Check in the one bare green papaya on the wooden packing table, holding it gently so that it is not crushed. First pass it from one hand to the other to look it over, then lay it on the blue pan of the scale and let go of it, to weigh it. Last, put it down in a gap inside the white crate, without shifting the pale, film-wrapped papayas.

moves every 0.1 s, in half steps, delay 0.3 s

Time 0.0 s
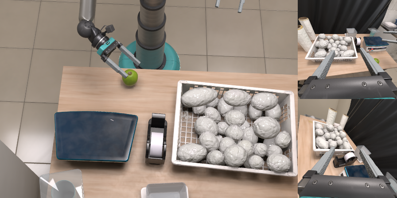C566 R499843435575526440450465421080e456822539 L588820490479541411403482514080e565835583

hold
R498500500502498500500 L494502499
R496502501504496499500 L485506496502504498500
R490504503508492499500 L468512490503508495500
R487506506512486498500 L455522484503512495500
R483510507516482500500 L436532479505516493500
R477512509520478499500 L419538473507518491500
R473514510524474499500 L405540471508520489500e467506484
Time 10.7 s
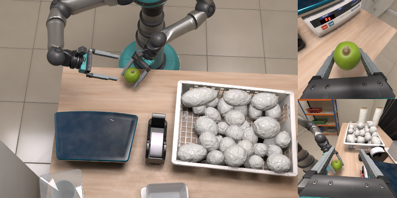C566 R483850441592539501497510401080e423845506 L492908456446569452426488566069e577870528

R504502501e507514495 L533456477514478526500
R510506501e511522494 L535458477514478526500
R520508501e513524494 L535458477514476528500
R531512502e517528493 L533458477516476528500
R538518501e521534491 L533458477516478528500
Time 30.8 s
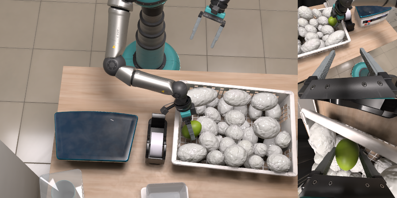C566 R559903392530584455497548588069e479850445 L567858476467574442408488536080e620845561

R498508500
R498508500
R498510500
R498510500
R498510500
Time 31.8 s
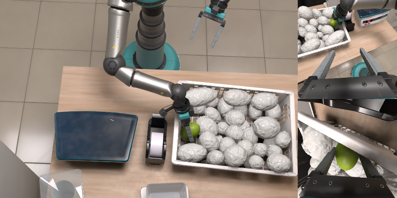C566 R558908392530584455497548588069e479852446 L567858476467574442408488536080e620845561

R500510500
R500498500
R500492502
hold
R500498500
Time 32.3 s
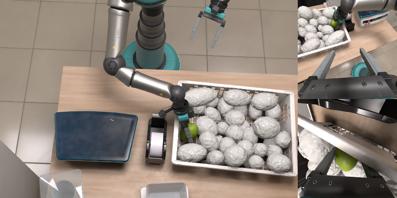C566 R558911391530584455497548588069e479852447 L567858476468574442408488536080e620845561

hold
hold
R500500500500500500511
hold
hold
R500500500
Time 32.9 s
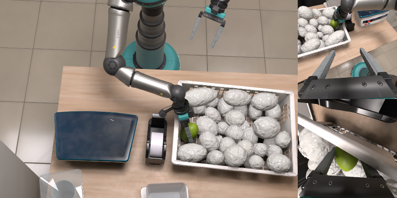C566 R558910392530584455497548588069e479852447 L567858476467574442408488536080e620845561

R500500500
R498496502
R495488507
R492478513
R488468518
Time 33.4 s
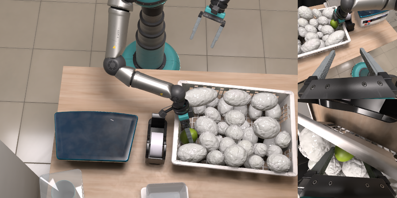C566 R558910392530584455497548588080e479852446 L567858476467574441408488536080e620845561

R485458520
R485452522
R487444522
R488434518
R488424516
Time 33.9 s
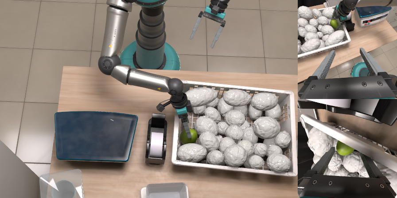C566 R555902396530584455497548588080e475850446 L567858476467574442408488537080e620845561

R490414514
R492412511
R494414511
R494426511
R495442509
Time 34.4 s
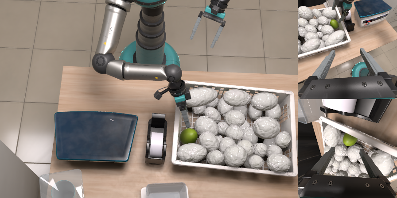C566 R552882401530584455498548588080e470843443 L567858476467574441408488537080e620845561

R497468505
R500488500500500502500
hold
hold
hold
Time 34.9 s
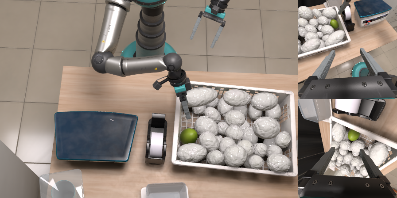C566 R551866403530584455498548588080e470837441 L567858476467574441408488536080e620845561

hold
hold
hold
hold
hold
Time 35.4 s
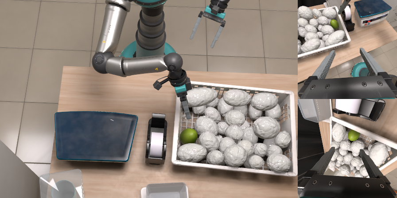C566 R551866403529584455497548588080e470837441 L567858476467574441408488536080e620845561

hold
hold
hold
hold
hold
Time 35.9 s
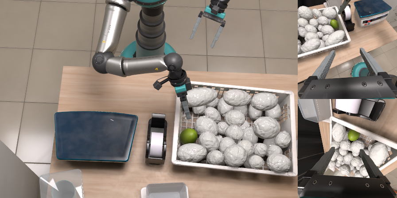C566 R551866403529584455497548588080e470837441 L567858476467574441408488536080e620845561

done
